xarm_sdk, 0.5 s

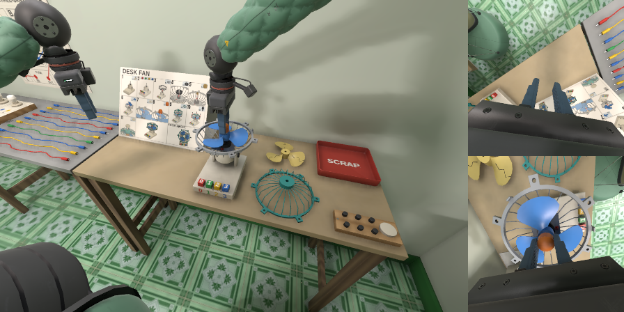R 617 255 183, 0 0 -100, -99 -13 0, 30. L 459 604 246, 0 0 -100, 65 76 0, 28. Camera 137 38 510, 71 27 -65, 36 -93 0
right.set_servo_cartesian([617.3, 254.9, 183.0, 180.0, 0.0, -82.7])
right.set_gripper_position(231)
left.set_servo_cartesian([458.8, 604.0, 246.3, -179.9, 0.2, 139.5])
left.set_gripper_position(219)

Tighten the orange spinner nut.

right.set_servo_cartesian([617.5, 254.6, 182.0, 179.9, 0.0, -90.0])
right.set_gripper_position(347)
left.set_servo_cartesian([459.0, 603.5, 246.5, -180.0, 0.3, 139.4])
